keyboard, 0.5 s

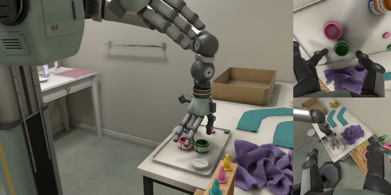R 47 29 534, 62 66 42, 48 10 -87, 126, tips 0 -75 145, 23 74 147, 0 74 147, -23 74 147. L 177 410 762, 1 100 -1, 77 0 64, 73, tips 0 46 145, 23 -102 129, 0 -45 147, -23 -102 129. Camera 473, -1 33 95, 100 4 0

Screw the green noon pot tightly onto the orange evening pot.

L> s1 q1
